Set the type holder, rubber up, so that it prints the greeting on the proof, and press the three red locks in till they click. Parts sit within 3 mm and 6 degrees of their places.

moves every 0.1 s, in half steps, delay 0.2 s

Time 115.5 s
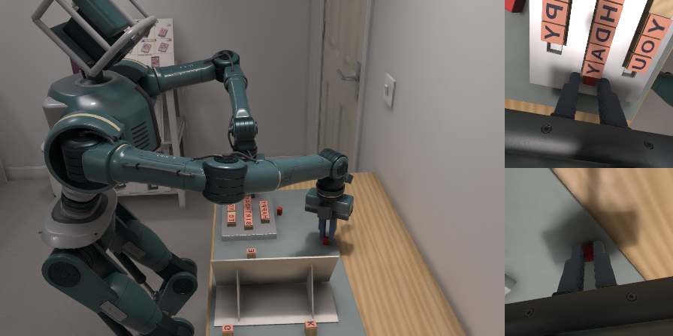C528 R544679486500600500590500456013e483610444 L491678536500600500400500497023e477599605

R491480509500498500500 L499476512
R482462521500494500500 L498450526
R463450540500486500500 L497432549
R445450559500480500500 L497422572500500500540
R436462571500478500500 L497420588e446458581
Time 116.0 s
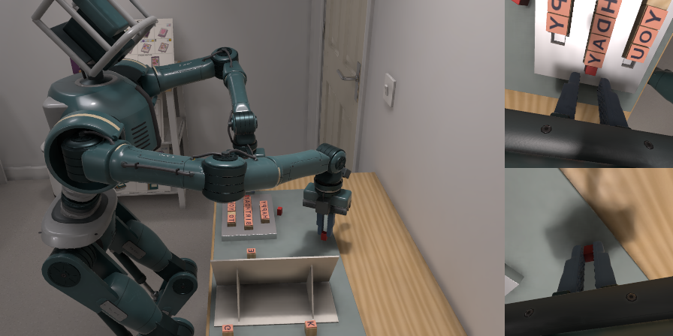C528 R542675488500600500591500458013e483608443 L491673538500600500400500497023e476596609

R431476578501476502500e503478514 L496422598e436464584
R428488582501474502500 L495426605e429476583
R426496583501474502500 L496432607e424486579
R427504580500474500500 L496444595e432494564
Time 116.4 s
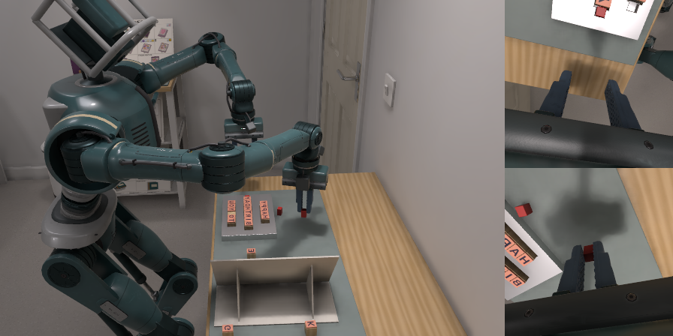C528 R527666505500600500597500476013e484601445 L490653559501600500400501497052e460586631

R430508576500476500500 L496456577
R438512567501478502500 L498472551
R449512557501482502500 L500486530
R467508536500488500500
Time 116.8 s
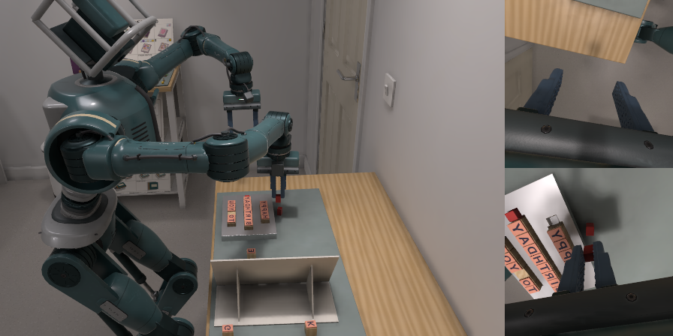C528 R511667522501600500600499495013e486601454 L489642578500600500400500497063e447586642

R481504519500494500500
L500500500
R499500503
hold
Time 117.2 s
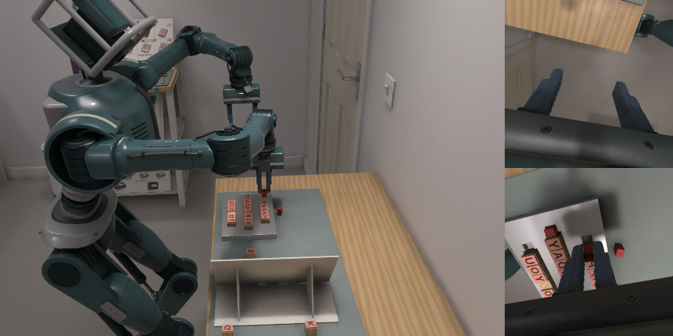C528 R504669529500600499600500502013e486602458 L489641580500600500400500497063e447586643

hold
R500516500
R497530499500498500500
R497532499
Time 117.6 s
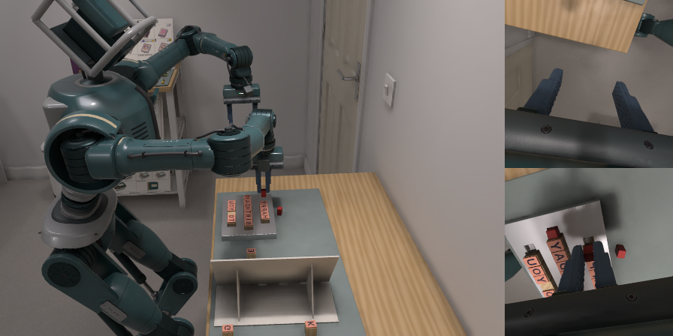C528 R504670529500600500600500502013e486602458 L489641581500600500400500497063e447586643

R500528500
R500526500
R500524500
R500518500
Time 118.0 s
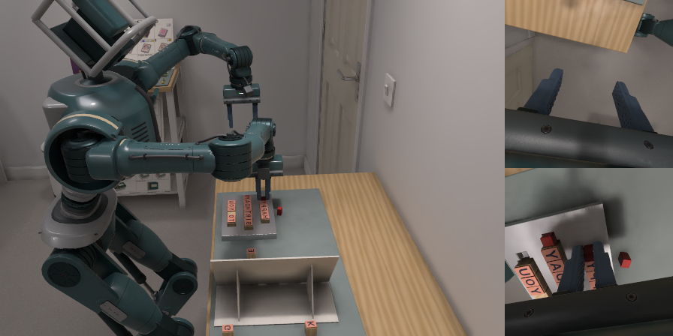C528 R504677529500600499600500503013e486606458 L489641581500600500400500497063e447586643

R500518500
R500522500
R500522500503500501500
R500522500
